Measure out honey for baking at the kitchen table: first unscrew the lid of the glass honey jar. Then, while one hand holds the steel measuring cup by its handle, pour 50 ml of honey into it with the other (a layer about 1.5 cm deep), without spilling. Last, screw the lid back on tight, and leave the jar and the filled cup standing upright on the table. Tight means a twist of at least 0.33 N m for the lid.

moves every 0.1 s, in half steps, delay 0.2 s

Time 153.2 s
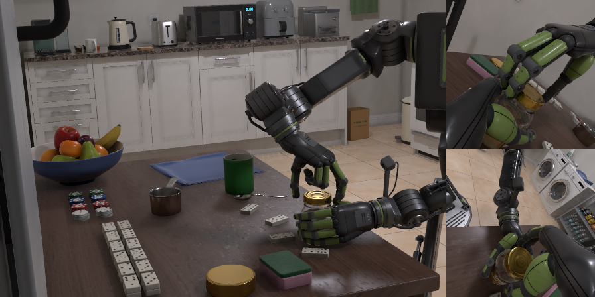C513 R549598561500600500587500450072t515503624i524590626m506590625r490540566l478539559e544566640 L543612565412519544547512588043t515488626i521426624m504434625r487428622l472422609e668584569

R502498501499598502500
R503498499500598500500
R503498499500598500500
R503498499500598500500
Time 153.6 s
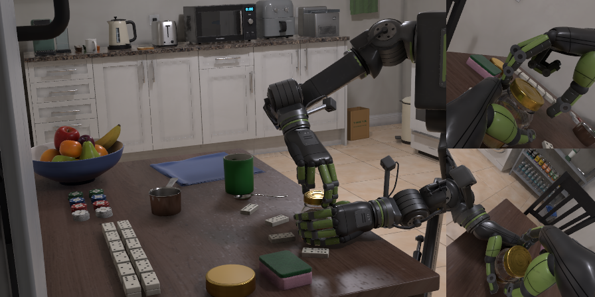C513 R549598561499600501531501405072t515503624i524590626m506590625r490540566l478539559e543569655 L543612565412519544547512588043t515488626i521426624m504434625r487428622l472422609e668584569

R503498499499600502500
R503498499499600502500
R503498499501596503500
R501498498502582501500
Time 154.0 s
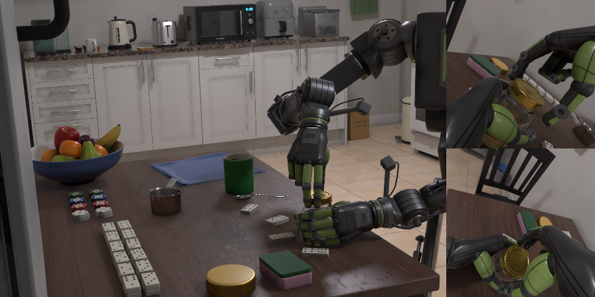C513 R549598561500600500460500408072t515503624i524590626m506590625r490540566l478539559e546574654 L543612565412519544547512587043t515488626i521426624m504434625r487428622l472422609e668584569

R502498501502562501500 Li499516498m501509497l503506500
R502498501502536501500
hold
L504498502
